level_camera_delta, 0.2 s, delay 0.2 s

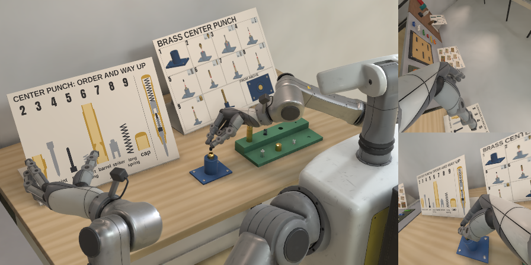R 29 968 1478, -65 59 -48, -59 0 81, 0, tips 17 41 134, 18 58 136, 7 47 78, -11 43 70. L -266 710 1021, -22 -7 97, 97 -13 21, 104, tips 9 10 133, 25 -112 135, 6 -113 135, -11 -113 131. Base. Camera 1072, 0 54 84, 100 1 0

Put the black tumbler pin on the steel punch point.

R501502500500500500500t500501500i500499500m500500500r500500500 L500500500500500500500 B500500500
